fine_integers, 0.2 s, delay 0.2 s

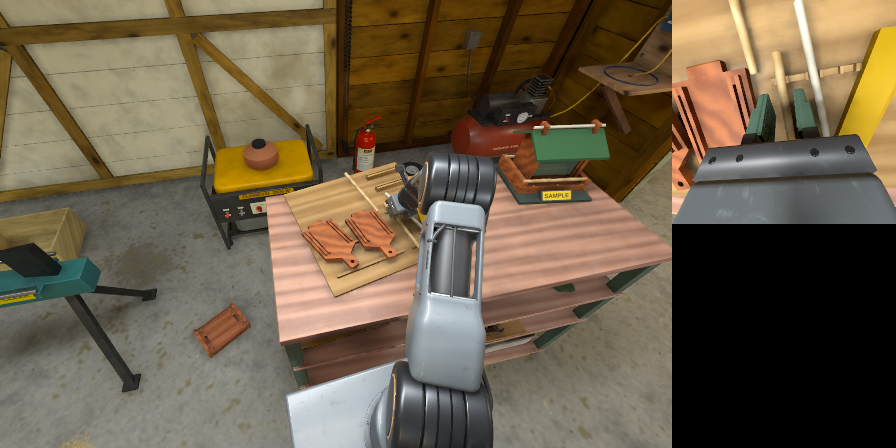R 621 -225 911, 46 7 -88, 14 -99 0, 26. Base. Head -16 48. Camera 16 145 1604, 64 -18 -74, -27 -96 0
62094,-22512,91096,-30067,-2095,-7497,2600,0,0,0,-2782,8384

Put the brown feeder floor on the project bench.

62405,-22492,89443,-30062,-2095,-7498,2600,0,0,-1,-2779,8383
